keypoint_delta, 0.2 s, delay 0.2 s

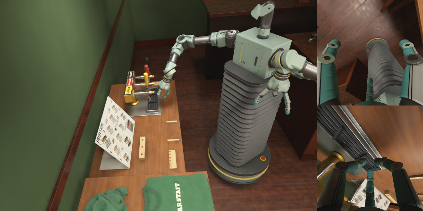R -74 1102 1411, -34 94 0, 39 14 -91, 22, tips 0 -19 146, 17 10 147, -16 9 147. L 502 754 856, 0 100 0, -100 0 4, 142, tips 0 82 147, 71 -41 147, -71 -41 147. Base. Camera 1204, -5 65 76, 100 8 0

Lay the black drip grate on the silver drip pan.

R527481500482494515520507486t500489500i509505500m489505500 L500500500 B500500500
